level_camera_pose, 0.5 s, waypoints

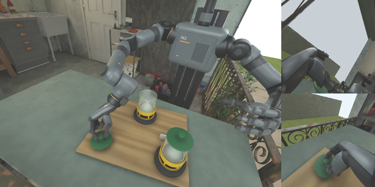R -114 443 300, 11 90 -43, -99 8 -9, 5, tips 15 32 123, 25 62 124, 6 44 71, -13 40 63. L 282 214 259, -95 1 31, 29 39 87, 96, tips 17 13 122, 29 -106 124, 6 -107 125, -18 -107 121. Camera 1286, 6 60 80, 100 -9 0
R472611325511590457401508491005t500500500i500500500m500500500r500500500 L570554315405501531529539587096t500500500i500500500m500500500r500500500

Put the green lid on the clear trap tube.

R477588330511590457401508489000t503510498i499490496m500500495r500501495 L571554315
